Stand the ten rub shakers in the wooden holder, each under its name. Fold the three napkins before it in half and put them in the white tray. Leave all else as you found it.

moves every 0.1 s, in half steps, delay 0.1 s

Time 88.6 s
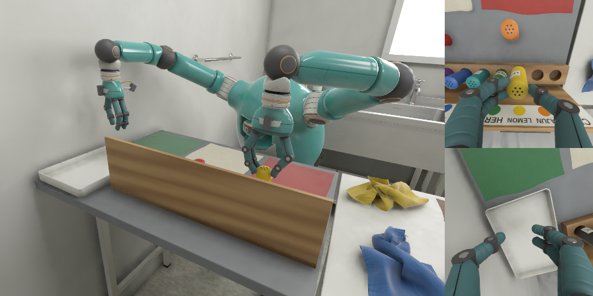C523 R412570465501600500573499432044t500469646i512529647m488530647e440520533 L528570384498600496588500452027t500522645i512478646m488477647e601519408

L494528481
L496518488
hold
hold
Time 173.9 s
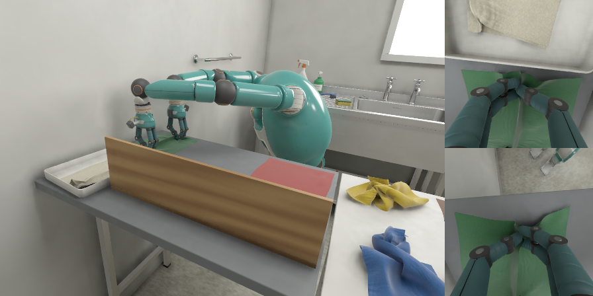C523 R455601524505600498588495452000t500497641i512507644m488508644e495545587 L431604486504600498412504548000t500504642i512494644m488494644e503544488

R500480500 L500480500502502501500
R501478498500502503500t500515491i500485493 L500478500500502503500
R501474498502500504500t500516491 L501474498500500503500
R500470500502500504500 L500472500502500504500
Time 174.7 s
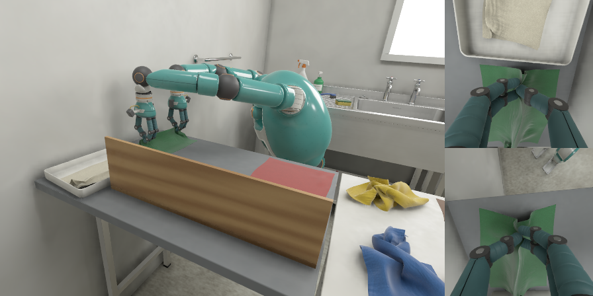C523 R455590523500600499587500451000t500497641i512507645m488507645e496539586 L431592486499600499413500549000t500504642i512494644m488494644e505539486

R503466492499504509500 L500464497500504510500
R502462494499506512500e505462511 L498462496500506510500
R502460494498508513500 L498460496499508512500
R503458492497508515500 L496460495499508512500
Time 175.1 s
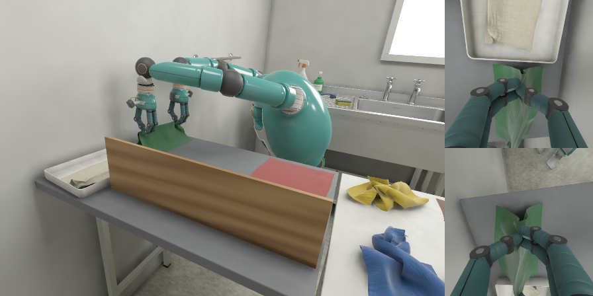C523 R455582522492600499585506448000t500497641i512507645m488507645e497534587 L430584485492600500415493552000t500504642i512494644m488494644e509535482

R503462490497508515500 L496462495501508513500
R501462491498508513500 L495462497500508514500
R501466491498508513500 L496464495500508514500
R501468491498508513500 L498468496501508513500
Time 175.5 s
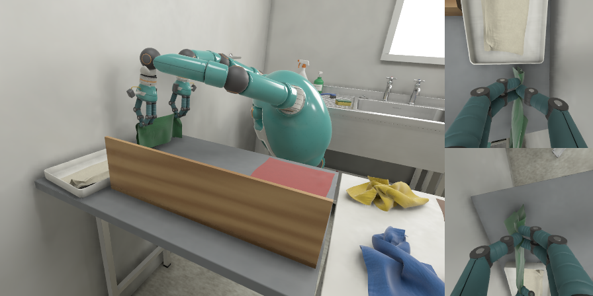C523 R456574520481598498581514442000t500497641i512507645m488507645e498527588 L429576484482598500420485557000t500504641i512494644m488494644e513531478

R503472492499506512500 L497472498500506510500
R502476494497506510500 L497476498500504507500e511486495
R501484496499504509500 L497484498501504506500e507488497
R500490497499502504500 L498492499
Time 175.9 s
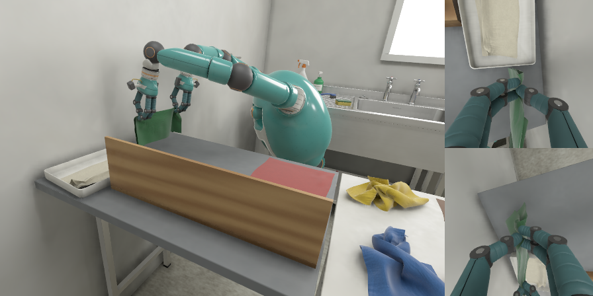C523 R456568519473596497576520438000t500497641i512507645m488507645e500522588 L428570484475597501423479561000t500504641i512494644m488494644e516528476

L498496499500502503500
hold
hold
hold
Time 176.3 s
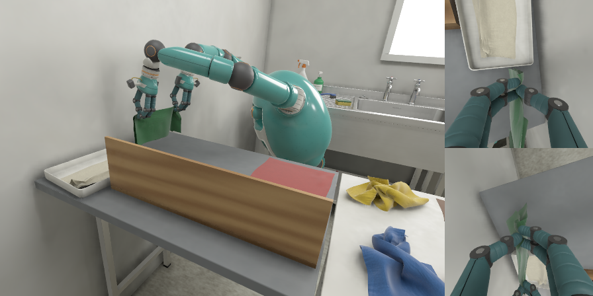C523 R456567518472596497575521438000t500497641i512507645m488507645e501522588 L428569483473596502425478562000t500504641i512494644m488494644e516528475

hold
R500500500
hold
hold
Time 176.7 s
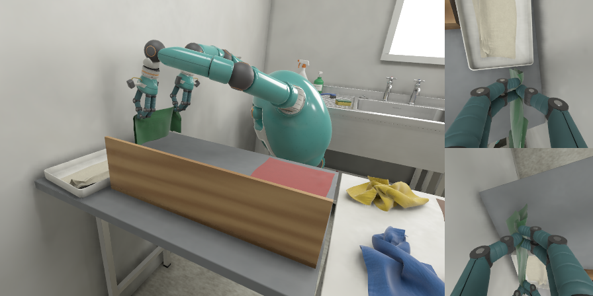C523 R456567518472596497576520438000t500497641i512507645m488507645e501522588 L428569483473596502425478562000t500504641i512494644m488494644e516528475

hold
hold
B502501500
B509504502
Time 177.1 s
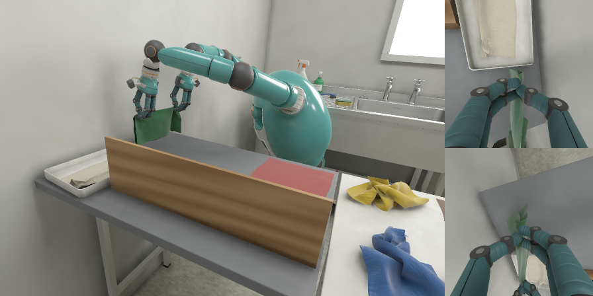C523 R456567518472596497576520438000t500497641i512507645m488507645e501522588 L428569483473596502424478562000t500504641i512494644m488494644e516528475

B520510505
B532516507
L495508494 B542521509
B549524511
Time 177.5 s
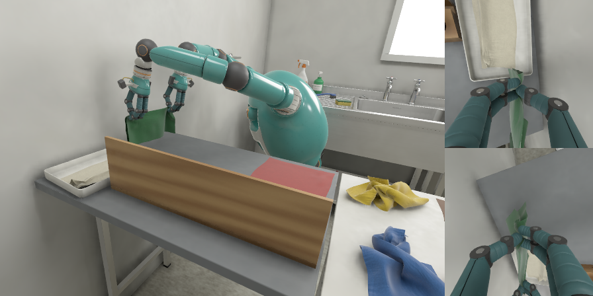C523 R448567510472596497576521439000t500497641i512507645m488507645e494522582 L420569475473596501424478561000t500504641i512494644m488494644e511528469

B554527513
B555527513
B553526512
B548524511
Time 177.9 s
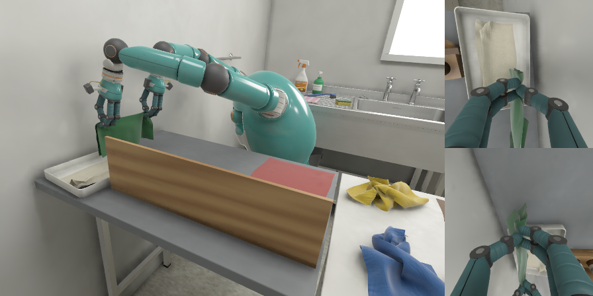C523 R430567489472596496579520442000t500497641i512507645m488507645e474522563 L403569452473596500421478558000t500504641i512494644m488494644e495528451

B540520509
B530515507
B518509504
B507503502
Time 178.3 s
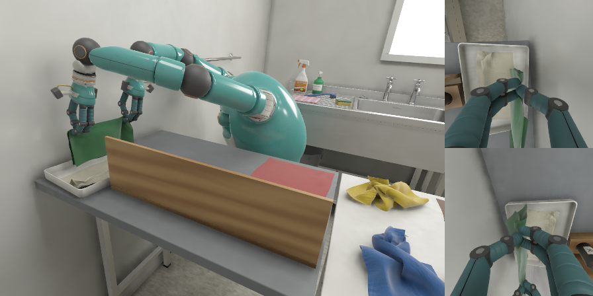C523 R417568474472596495580520444000t500497641i512507645m488507645e458522548 L392570437473596500420478555000t500504641i512494644m488494644e482528437

hold
hold
hold
hold
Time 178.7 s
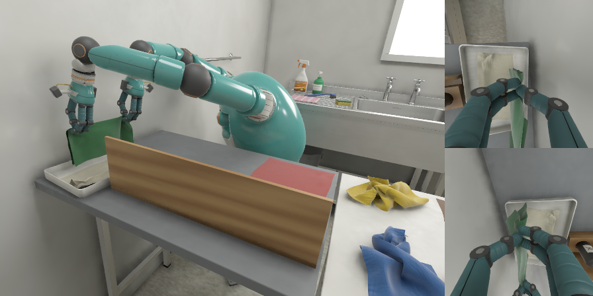C523 R418567474472596495580520444000t500497641i512507645m488507645e457522547 L392569437473596500420478555000t500504641i512494644m488494644e481528435

hold
hold
hold
hold
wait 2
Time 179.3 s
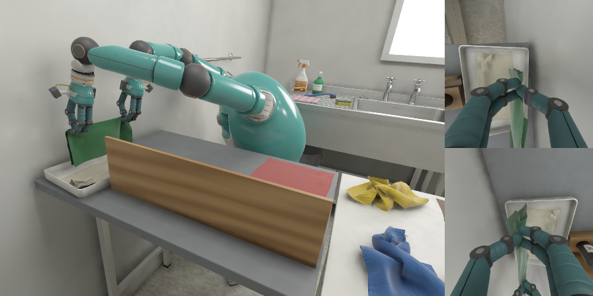C523 R417567473472596495580520444000t500497641i512507645m488507645e457522547 L392569436473596500420478555000t500504641i512494644m488494644e481528435

R494500498499500502500 L494500498
R488502496497500505500 L488502496500500503500
R480504493497502508500 L480504493500500507500
R475502490496502509500 L473504490499502509500
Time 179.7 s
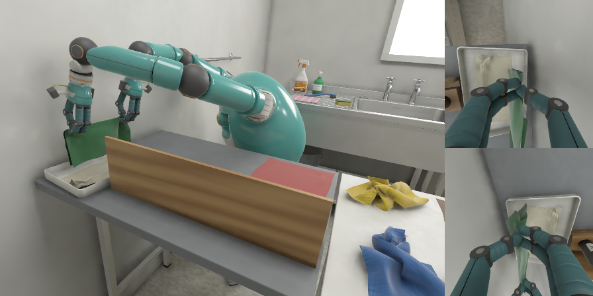C523 R415567473470595494580521444000t500497641i512507645m488507645e456522547 L390569436472596500420477555000t500504641i512494644m488494644e480528436

R472504487495502511500 L469504488500502507500
R471504489495502511500 L471504489500502507500
R474504491496502509500 L474506491500500507500
R482506494 L480508493499500504500
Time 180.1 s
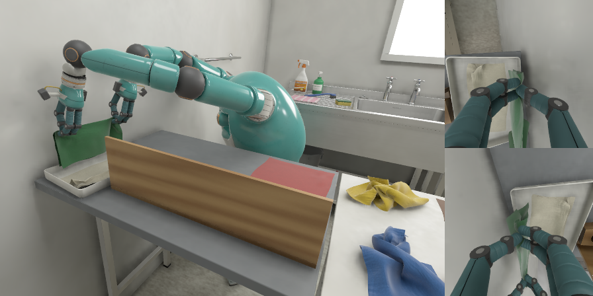C523 R409568470463592491577525441000t500497641i512507645m488507645e457524545 L384570434466594500422472557000t500504641i512494644m488494644e477530438

R488512496498500503500 L488512496
R493518500 L491516499
R494520501 L494520498
R498522499 L497522500
